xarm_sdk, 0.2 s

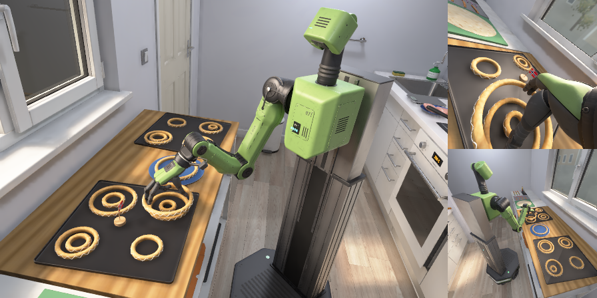R 524 -204 64, 5 0 -100, 98 -19 5, 96, tips 16 -24 117, 21 106 123, 5 104 124, -9 28 88. Base. Camera 897 570 758, -54 -68 -49, -81 59 7
arm.set_servo_cartesian([523.8, -204.3, 64.1, 177.1, -0.6, 78.8])
arm.set_gripper_position(850)
arm.move_thumb(16.1, -24.4, 117.2)
arm.move_index(20.9, 106.0, 123.3)
arm.move_middle(4.5, 104.1, 124.1)
arm.move_ring(-8.6, 28.4, 88.4)
base.move(0.0, 0.0, 0.0)

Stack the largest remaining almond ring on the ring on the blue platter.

arm.set_servo_cartesian([523.4, -205.4, 64.0, 177.1, -0.7, 78.9])
arm.move_thumb(17.4, -32.7, 112.4)
arm.move_index(21.0, 109.6, 122.1)
arm.move_middle(4.3, 109.9, 123.5)
arm.move_ring(-8.6, 28.3, 88.3)
base.move(0.0, 0.0, -5.1)
